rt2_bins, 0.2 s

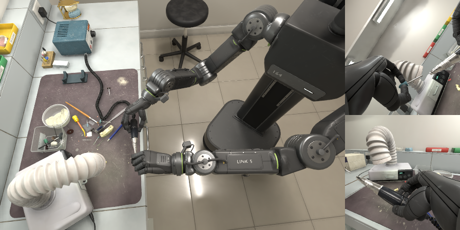R 595 -351 91, 60 41 -69, 71 -66 23, 22, tips 13 23 104, 18 58 105, 4 58 105, -11 56 102, -23 57 92. L 690 -240 157, 62 -48 -62, -25 63 -74, 0, tips 15 -29 90, 16 -46 92, 5 -37 56, -8 -34 50, -18 -34 45. Camera 720 -81 753, -35 -27 -90, -63 78 1

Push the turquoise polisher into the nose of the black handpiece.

0 128 128 128 128 128 128 232 128 128 128 128 128 128 128 128 128 128 128 128 128 128 128 128 126 125 123 135 124 255 128 128 128 128 128 128 128 128 128 128 128 128 128 128 128
